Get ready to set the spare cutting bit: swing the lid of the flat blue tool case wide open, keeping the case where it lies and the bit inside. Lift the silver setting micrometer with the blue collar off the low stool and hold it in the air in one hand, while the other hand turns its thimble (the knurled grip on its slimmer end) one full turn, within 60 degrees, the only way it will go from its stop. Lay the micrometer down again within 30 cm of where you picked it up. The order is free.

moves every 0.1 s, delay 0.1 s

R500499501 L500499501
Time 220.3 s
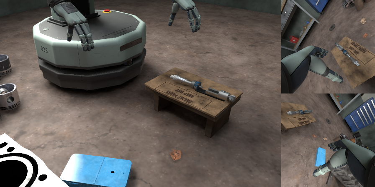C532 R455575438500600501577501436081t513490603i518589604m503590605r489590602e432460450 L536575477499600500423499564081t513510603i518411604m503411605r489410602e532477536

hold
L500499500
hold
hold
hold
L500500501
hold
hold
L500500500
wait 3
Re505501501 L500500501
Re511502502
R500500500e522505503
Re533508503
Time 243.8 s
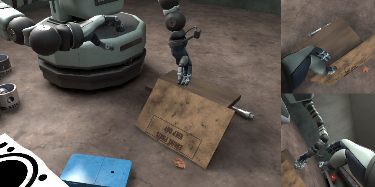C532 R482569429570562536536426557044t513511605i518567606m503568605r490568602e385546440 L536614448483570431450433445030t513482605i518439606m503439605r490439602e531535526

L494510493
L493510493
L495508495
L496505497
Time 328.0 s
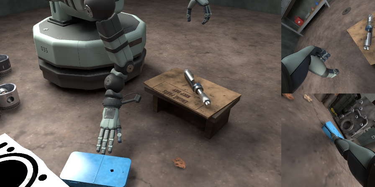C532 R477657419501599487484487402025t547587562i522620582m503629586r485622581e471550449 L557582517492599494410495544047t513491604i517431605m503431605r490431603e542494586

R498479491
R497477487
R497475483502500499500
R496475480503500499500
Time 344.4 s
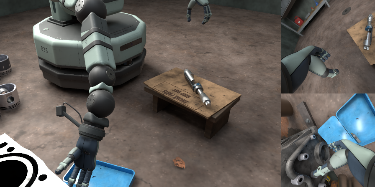C532 R457625349462514409504599514081t512489603i518588605m504590605r490590602e465554445 L557581517492599494410495544047t513491604i517431605m503431605r490431603e542494586

R511501512506493498500
R519503522512488497500
R527505529517483497500e505471502 Le500501499
R529510530520480497500
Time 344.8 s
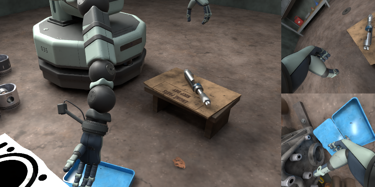C532 R462626354472524407505597524081t512489603i518588605m504590605r490590602e467547446 L557581517492599494410495544047t513491604i517431605m503431605r490431603e542493586

R529514526522479497500
R526516520521481498500
R521514513517485499500
R515514509514488500500
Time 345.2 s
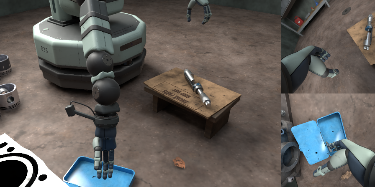C532 R477634366502556417495583555081t512489603i518588605m504590605r490590602e463544443 L557581517492599494410495544047t513491604i517431605m503431605r490431603e542494586

R510518505511490501500
R506519503507493501500
R502515503
R502509505
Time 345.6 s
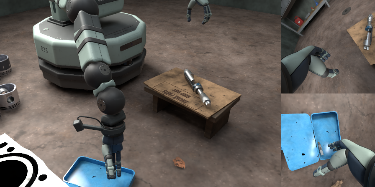C532 R481642368511567426487574565081t512489603i518588605m504590605r490590602e459553441 L557582517492599494410495544047t513491604i517431605m503431605r490431603e542494586

R502505509
R501500510500499500500
R501498510500498500500
R501499511500496500500
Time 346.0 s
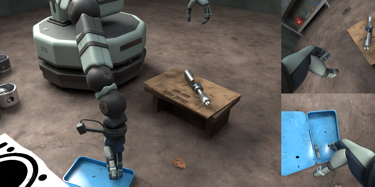C532 R482645372513567427486574566081t512489603i518588605m504590605r490590602e462552443 L557581517492599494410495544047t513491604i517431605m503431605r490431603e542494586

R501499510500495500500
R501499508500496500500
hold
hold
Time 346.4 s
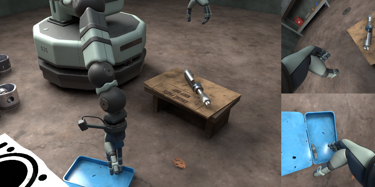C532 R482645375517567428482574565081t512489603i518588605m504590605r490589603e464549444 L557581517492599494410495544047t513491604i517431605m503431605r490431603e542494586

R499495499r499502499
R499489499
R498478503497500499500
R498467509495500498500r500499500
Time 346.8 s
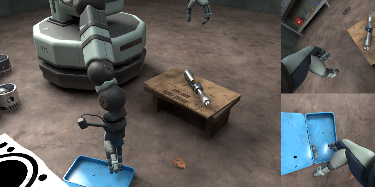C532 R482642375517567427482574564081t512489603i518588605m504590605r489591602e466543445 L557582517492599494410495544047t513491604i517431605m503431605r490431603e542494586

R497457519493501498500r500499500
R495452529491502499500e520444532
R494453538491502499500e518446540
R493456546491502498500
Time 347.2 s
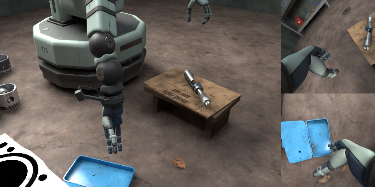C532 R481622385518557420485582555081t512489603i518588605m504590605r489590602e474520459 L557582517492599494410495544047t513491604i517431605m503431605r490431603e542494586

R492458548492503498500
R492460546492504499500e501458546
R494467539493503499500e490461534
R495474530495502499500e487469524
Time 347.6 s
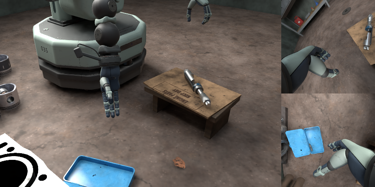C532 R478606403516547413490588546081t512489603i518588605m504590605r489590602e477505475 L557582517491599494410495544047t513491604i517431605m503431605r490431603e542494586

R497486517498501500500e492483512
Re497495503
hold
R500500500
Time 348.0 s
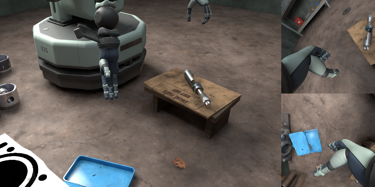C532 R477599411515542411491591541081t512489603i518588605m504590605r489590602e473497482 L557582517491599494410495544047t513491604i517431605m503431605r490431603e542494586

R500499500500501499500t500506501i500498500m500498500r500497500
R503500499501506495500t500510501i500495500m500494500r500494500e494498491
R507502498502511490500i500492500m500491500r500491500e488496483
R512505497504516486500t500507500i500494499m500490500r500494500e488499481
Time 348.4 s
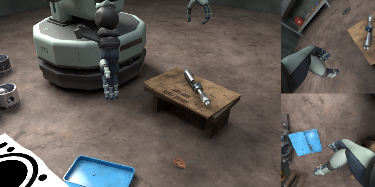C532 R478599411513543410495591542079t513494604i518583606m504588605r489587602e471496480 L557581517491599494410495544047t513491604i517431605m503431605r490431603e542494586

R517507496505519483500t500504501i500503499m500499500r500496500
R519509495506521482500t500510501i500499500m500498500r500496500
R520511495507522481500t500501500i500499500m500498500 L500499500
R520512495508521482500t500503500i500497500m500498500e498511481
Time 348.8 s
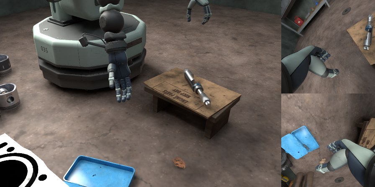C532 R484602409499547412529585545067t513502605i518581606m504581605r489580602e467497473 L557582517491599494410495544047t513491604i517431605m503431605r490431603e542494586

R521513494509521482500t500505500i500497500m500497500e499513481
R521514493509521483500t500497500i500500499e497515479
R521515493510522483500
R522516493510522483500
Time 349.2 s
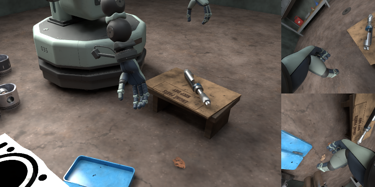C532 R494610406484562423567564538060t512505605i517577605m504578605r489578602e465504462 L557582517491599494410495544047t513491604i517431605m503431605r490431603e542494586

R522517492510521484500
R523518492511521484500
R523518492512521484500
R523520491512521484500
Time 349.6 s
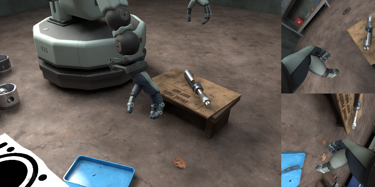C532 R504618403479578441590540520064t512501605i518578605m504577605r489578602e463514452 L557582517492599494410495544047t513491604i517431605m503431605r490431603e542494586

R523521491512521485500
R523522491513521485500
R523522491513520486500
R523523492513520486500
